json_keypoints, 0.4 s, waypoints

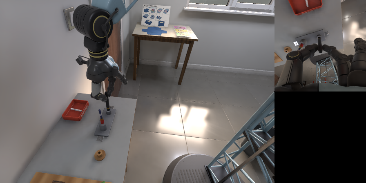R 633 -221 974, -2 -6 -100, -49 -87 6, 9, tips 0 -18 176, 30 107 170, 0 15 178, -30 108 170. Camera 551 212 1353, -8 -76 -64, -100 7 4
{"arm": {"points": [635.6, -213.5, 1094.2, 640.1, -207.8, 973.5, 625.8, -233.2, 975.3], "thumb": [0.0, -17.6, 175.7], "index": [30.3, 107.0, 170.1], "middle": [0.0, 14.8, 177.9], "ring": [-30.3, 108.3, 169.9]}}

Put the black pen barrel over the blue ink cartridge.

{"arm": {"points": [637.1, -196.4, 1126.8, 637.7, -192.0, 1006.4, 636.1, -211.9, 1007.4], "thumb": [0.0, -10.5, 173.3], "index": [30.3, 99.0, 175.1], "middle": [0.0, 3.5, 173.4], "ring": [-30.3, 102.4, 173.3]}}
